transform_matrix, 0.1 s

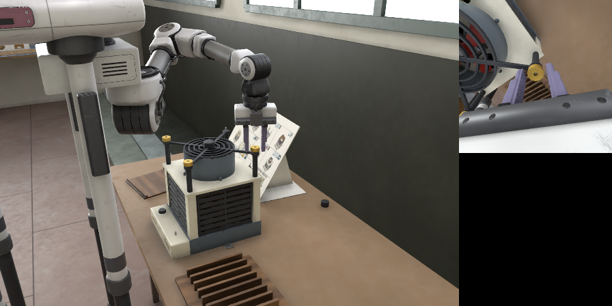R 546 -64 291, 0 0 -100, 91 -41 0, 35. Base. Camera 37 -982 725, 39 83 -40, 90 -43 -2
matrix: 0.409 0.912 -0.002 0.546 0.912 -0.409 -0.001 -0.064 -0.002 -0.001 -1.000 0.291; gripper: 0.035
base: 0.000 0.000 0.000

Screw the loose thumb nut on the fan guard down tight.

matrix: 0.448 0.894 0.002 0.546 0.894 -0.448 0.001 -0.064 0.002 0.001 -1.000 0.291; gripper: 0.014
